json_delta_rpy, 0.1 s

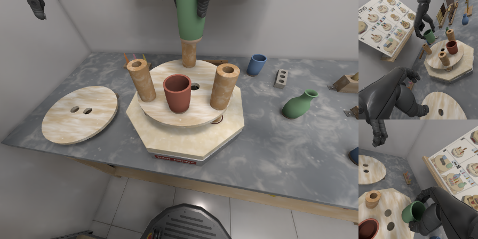R 545 57 290, -1 0 -100, 77 64 -1, 45, tips 16 13 124, 24 73 125, 7 73 125, -10 43 56, -22 42 51. L 449 343 302, 0 0 -100, -77 64 0, 68, tips 14 -5 124, 24 -88 126, 7 -89 126, -10 -40 66, -21 -39 59. Base. Camera 249 19 362, 54 15 -83, 18 -98 -6

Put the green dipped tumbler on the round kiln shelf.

{"right": {"position": {"x": -0.3, "y": 17.8, "z": -12.3}, "rotation": {"roll": 0.1, "pitch": 0.2, "yaw": 1.0}, "grip": 0.31}, "left": {"position": {"x": -0.4, "y": 0.4, "z": 0.0}, "grip": 0.72}}
